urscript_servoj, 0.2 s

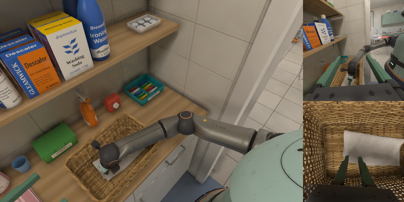R joints 77 -6 -89 64 -117 83 74, 507 76 935, 26 -2 -97, -5 -100 1, 30. L joints 35 52 14 102 -48 86 -37, 388 256 1314, 19 -98 -7, -98 -18 -4, 80. Torso joints 413. Camera 141 200 1725, 48 -49 -73, -72 -69 -1
servoj([1.3493, -0.1115, -1.5511, 1.1115, -2.0447, 1.4504, 1.2962]) # right
rq_move(161) # right
servoj([0.6174, 0.9081, 0.2523, 1.7793, -0.8315, 1.5056, -0.6541]) # left
rq_move(0) # left
set_torso([0.413])

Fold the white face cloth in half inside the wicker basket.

servoj([1.3159, -0.1338, -1.5620, 1.0763, -2.0372, 1.4375, 1.2888]) # right
